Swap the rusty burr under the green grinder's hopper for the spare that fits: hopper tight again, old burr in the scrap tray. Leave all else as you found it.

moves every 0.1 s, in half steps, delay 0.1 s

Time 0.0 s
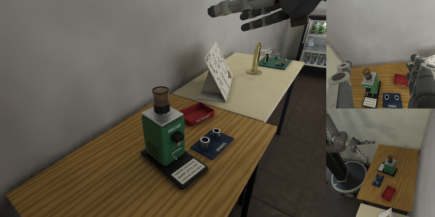C530 R544519397424530557564519575152t500408676i530590678m500590678r470590678e611432286

hold
Ri500503499r500503499
Ri500513494r500513494
Ri500520490r500520490
Ri500528482r500528482
Ri500522485r500522485
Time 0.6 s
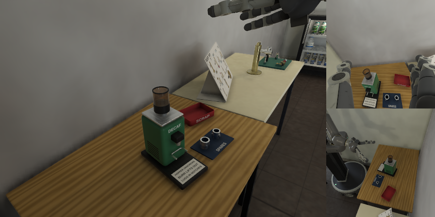C530 R544519397424530558564519575152t500408676i530609669m500590678r470609669e611432286

Ri500515489r500515489
Ri500508494r500508494
hold
Rt500501500m500499500
R498500500498500500500t500509500m500491500
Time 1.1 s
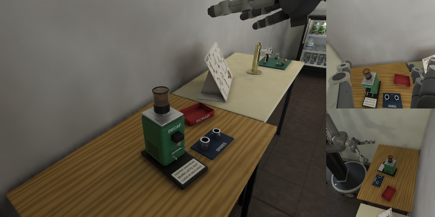C530 R544519397424530558564519575152t500407676i530625657m500590678r470625657e611432286

R496502500496498502500t500512500m500488500
R492506499490496503500t500511500m500489500
R488512501484494505500t500509499m500490499
R482514503477492506500t500508499m500489499
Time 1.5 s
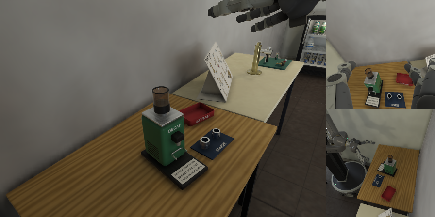C530 R543520397422532553561526575132t500420676i530625657m500576679r470625657e610432289

R478518502471490506500t500507500m500489500
R476520500466488503500t500507500m500488500
R474522500464488501500t500507500m500488500
R472520502464488499500t500508500m500488500
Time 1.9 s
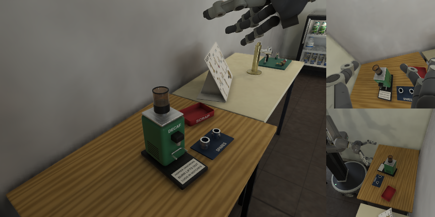C530 R537525397417541537554546570110t500428676i530625657m500562678r470625657e609433298

R470520502464488497500t500508500m500488500
R470520502466490495500t500508500m500488500
R468520499467490491500t500509500m500490500
R468520499467490487500t500509500m500495500
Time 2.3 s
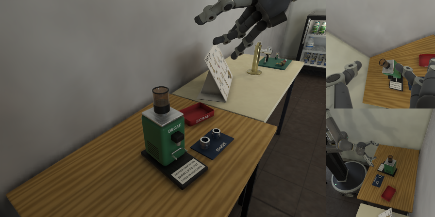C530 R530530397416551518551562560088t500437676i530625657m500548678r470625657e606435308

R468518501467492485500t500510500m500496500
R466518501467492481500t500510500m500498500
R464520501470494478500t500510500
R464522501472496476500t500499500m500499500
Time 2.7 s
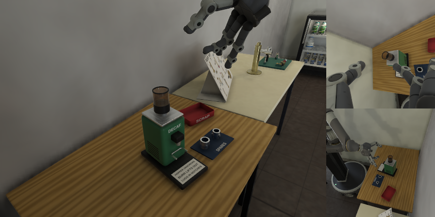C530 R523534397424564498557568546074t500447676i530625657m500545678r470625657e601438318

R464520499474498474500t500506499i500498502m500486498r500498502
R462518499478502470500t500504500i500499500m500499500r500499500
R462520499480504468500m500502500
R462520499483506467500t500503500i500501499r500501499
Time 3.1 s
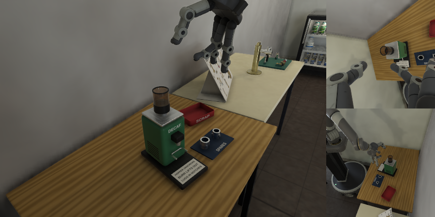C530 R515539397439578486571562533066t500452676i530621660m500541678r470621660e593443325

R462522499487508467500i500505496r500505496
R460522497491510467500i500505496r500505496
R460522495493514465500
R462522497497516466500
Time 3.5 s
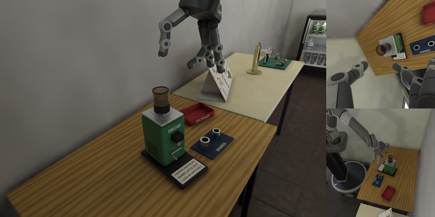C530 R507544396460590482588543522068t500453676i530625657m500544678r470625657e581448329

R464522497501518468500
R466524495504520470500
R466524495506522470500
R468524495508524473500
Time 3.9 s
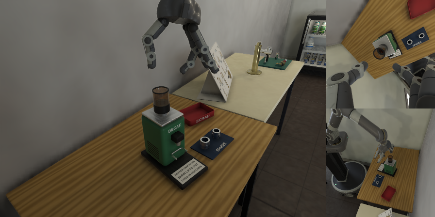C530 R500550396480597488598521508068t500453676i530623658m500544678r470623658e568453327

R470526496512524475500
R478526496512520479500
R484522497509518483500
R492516499509514487500
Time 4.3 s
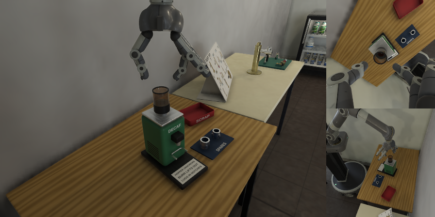C530 R495555395496600497600504492068t500453676i530623658m500544678r470623658e558458324

R496510500507508493500
R500506500502504496500
hold
hold
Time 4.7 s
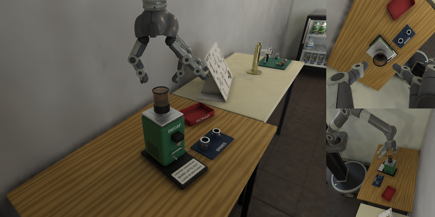C530 R495557395500600500599500488068t500453676i530623658m500544678r470623658e556459323

hold
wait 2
R500500500500518500500
R500500498500536500500t500507499i500500499m500490499r500500499
R500500498500542500500t500503500i500501499m500498500r500501499
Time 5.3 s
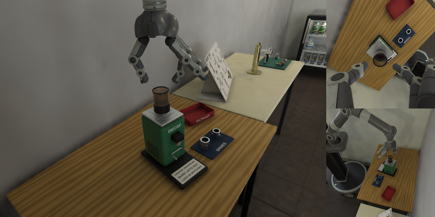C530 R495557395500600500598500479067t500453676i530623658m500544678r470623658e555460322

R500500500500540500500t500509499i500500499m500487498r500500499e496500496
R500502500500528500500t500500501i500503497m500503500r500503497
R500506502500514500500t500499500i500505496m500503501r500505496
R500510500500512500500i500503497r500503497
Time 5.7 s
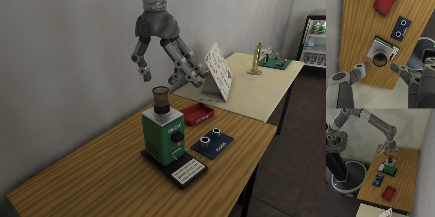C530 R495557395500600500589500455055t500458676i530620662m500537677r470620662e554460322

R500512502500518500500i500505496r500505496
R500516502500526500500
R500520502500532500500
R500526500500536500500
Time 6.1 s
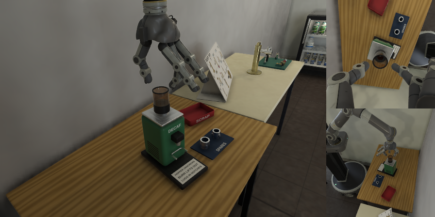C530 R495561396500600500581500441061t500456676i530624657m500541678r470624657e552461321

R500530498500536500500
R498534500502534500500
R500534502502528500500
R500530500500520500500
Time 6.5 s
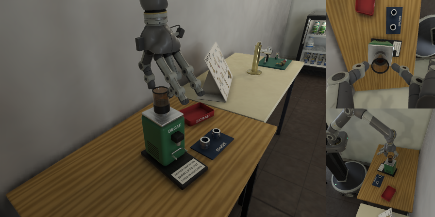C530 R494568396500600500562500421062t500456676i530625657m500541678r470625657e548464320

R502520500500512500500
R500512500500506500500
R500506498500504500500
hold
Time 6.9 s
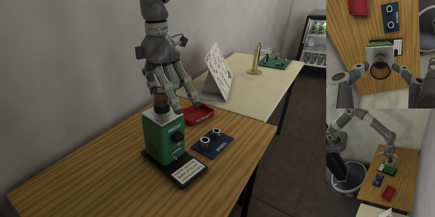C530 R495572396500600500555500416062t500456676i530625657m500541678r470625657e547466320

R500500500
hold
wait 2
Rt500503500m500497500
Rt500506499i500498502m500491498r500498502
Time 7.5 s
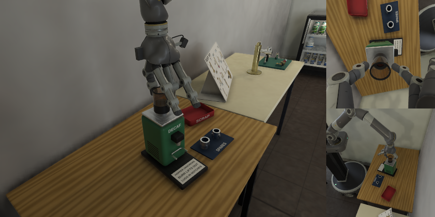C530 R495572396500600500554500416061t500456676i530625657m500541678r470625657e547466320

Rt500503500i500499500m500498500r500499500
Rt500508499i500498502m500489498r500498502
Rt500503501i500500499m500497501r500500499
Rt500510500m500496500
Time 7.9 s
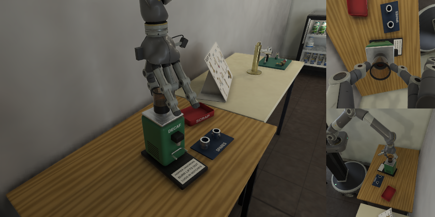C530 R495572396500600500554500416047t500463675i530621660m500533677r470621660e547466320

Rt500500501m500502501
Rt500509498i500502498m500484496r500502498
Rt500519494i500499500m500468488r500499500
Rt500528489i500496503m500456480r500496503
R500500502500498500500t500528490i500494504m500458481r500494504
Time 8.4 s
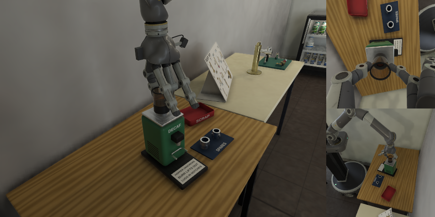C530 R495572396500600500554500416042t500465676i530617664m500531677r470617664e547466320

R500498502500486500500t500529490i500496503m500457481r500496503
R500498500500470500500i500498502r500498502
R502498500500438500500
R502498500500408500500i500500499r500500499e526490524
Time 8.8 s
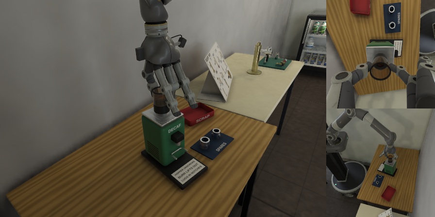C530 R495572396500600500567500426042t500466675i530609670m500531677r470609670e548465322

R502498500500396500500
R502498500500394500500i500497502r500497502
R500498500500396500500i500492504r500492504
R502498500500398502500
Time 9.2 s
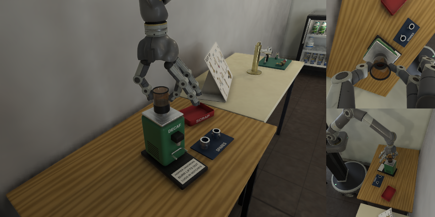C530 R495572396500600500600500494042t500466675i530607670m500531677r470607670e554464327

R502498500500398502500i500495502r500495502
R500498500500398500500i500495502r500495502
R500498500500400500500i500494502r500494502
R502498500500400500500
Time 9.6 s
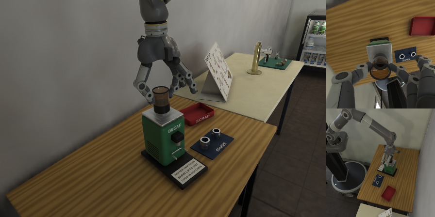C530 R494572396500600500575500566042t500466675i530599674m500531677r470599674e558463331

R502498500500398500500e524500526
R500498500500400500500
R502498500498400500500
R502498500498400500500
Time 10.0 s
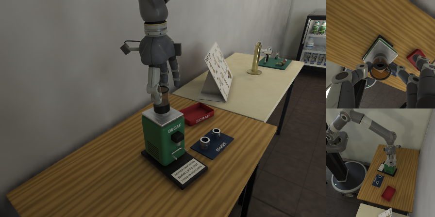C530 R494572396500600500507500600042t500466675i530594676m500531677r470594676e562463336

R502498500500398502500
R502498500500398502500
R500498500500400500500
R500498500500400498500
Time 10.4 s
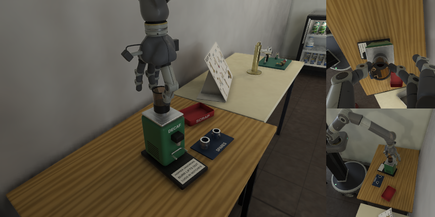C530 R494572396500600500434500575042t500466675i530594676m500531677r470594676e566463340

R502498500500400500500
R502498500500398500500
R502498500500398500500e518508526
R502498500500400500500
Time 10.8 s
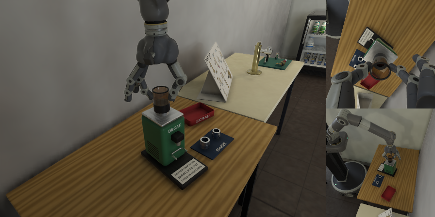C530 R494572396500600501400500507042t500466675i530594676m500531677r470594676e570465344

R502498500500400500500
R500498500500400498500
R500498500500400498500
R502498500500400500500
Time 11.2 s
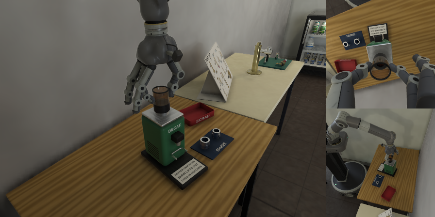C530 R494572396500600500424500435042t500466675i530594676m500531677r470594676e573466348

R502498500500398500500
R502498500500398500500
R502498500500398500500e517512519
R502498500500402500500
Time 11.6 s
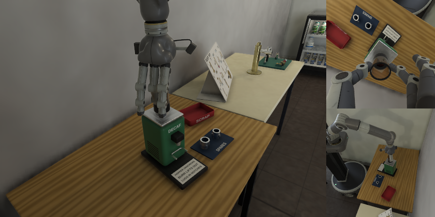C530 R494571396500600500492500400042t500466675i530594676m500531677r470594676e577468352

R500498500500416500500
R500498500502434500500
R502498500500462500500
R500498500500488500500
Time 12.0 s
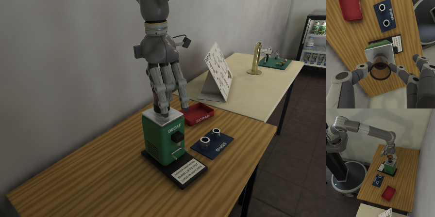C530 R495571396500600500548500413042t500466675i530594676m500531677r470594676e578470354

hold
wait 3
R502496500
hold
hold
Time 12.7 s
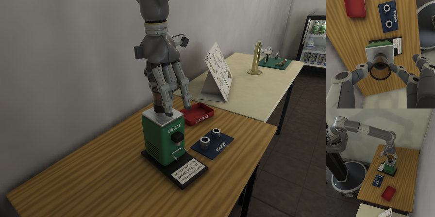C530 R495571396500600500550500413042t500466675i530594676m500531677r470594676e578470354

R500500500
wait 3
Rt500518495m500472491
Rt500503499m500495499
Rt500499500m500501500
Rt500498500m500502500
Rt500497500m500502500
hold
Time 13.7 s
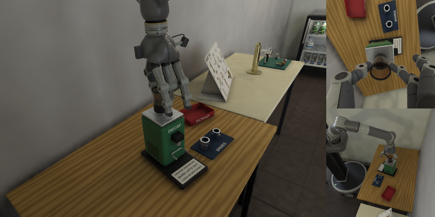C530 R495571396500600500550500413049t500462675i530594676m500534678r470594676e578470354

Rt500498500i500504498m500502500r500504498
Rt500499500
R500498500500508500500i500511495r500511495
R500496500500528500500i500518490m500501500r500518490
R500498500500552500500
R500500500500578500500i500517488r500517488
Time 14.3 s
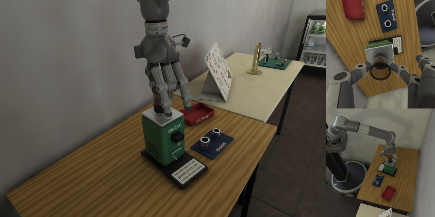C530 R495571396500600500536500407051t500462675i530608669m500536678r470608669e577469353

R500500500500596500500i500513491m500501500r500513491e476482472
R500498498500602500500i500508494r500508494
R498498498500602500500i500505496r500505496
R500500500500600500500
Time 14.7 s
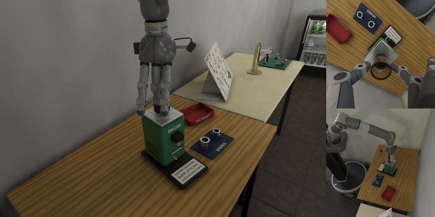C530 R494571395500600500465500406051t500462675i530622659m500537678r470622659e573466347

R500500502500600500500t500499500
R500500500500602500500i500505496
R500500500500602500500
R500500500500602500500i500503497
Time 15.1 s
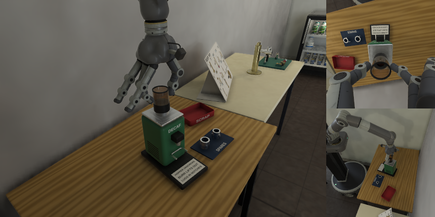C530 R494571396500600500409500459052t500461675i530623658m500537678r470624657e569464343

R500498500500600500500
R500498500500600500500
R502500500500602500500
R502502500500602500500e487500487
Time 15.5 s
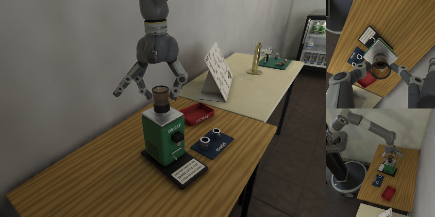C530 R494571396500600500406500535052t500461675i530625656m500537678r470624657e565463339

R500500500500604500500
R500498500500606500500
R500498500500606500500
R500500500500606500500
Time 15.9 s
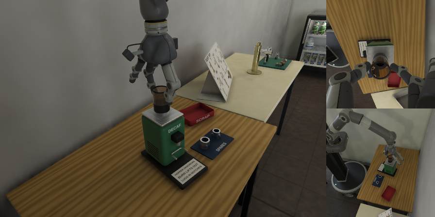C530 R494571396500600500462500592052t500461675i530625656m500537678r470624657e561463335

R500500500500606500500
R500500498500606500500
R500500498500606500500
R502500500500606500500
